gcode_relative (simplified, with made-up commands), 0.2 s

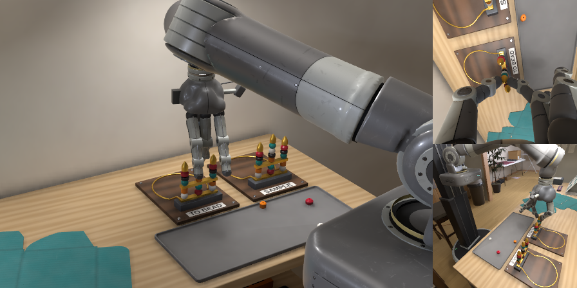R 716 -123 148, 0 0 -100, -92 40 0, 9, tips 0 -18 176, 30 107 171, 0 15 178, -30 100 174. Camera -307 724 782, 68 -60 -42, -65 -76 3

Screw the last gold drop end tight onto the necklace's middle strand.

G91 G1 X0.3 Y0.5 Z0.3 A0.0 B0.0 C8.6 S13.4
M100 (thumb) 0.0 -3.1 0.6
M100 (index) 0.0 -1.1 0.5
M100 (middle) 0.0 3.5 0.5
